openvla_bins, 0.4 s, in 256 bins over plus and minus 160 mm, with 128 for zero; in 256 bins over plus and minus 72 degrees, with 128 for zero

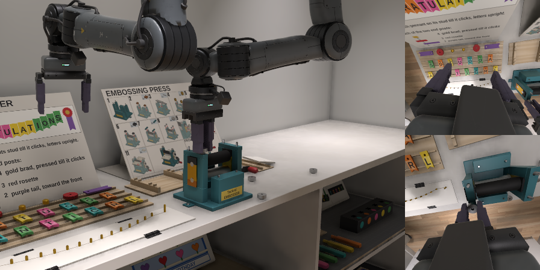R 0 30 1155, 0 98 20, 71 -14 69, 22. L -338 -67 1129, -8 96 27, 88 -6 46, 94. Base. Camera 413, 1 -98 -20

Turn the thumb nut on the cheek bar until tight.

128 127 128 127 211 146 48 128 128 128 128 128 128 255 128 128 128
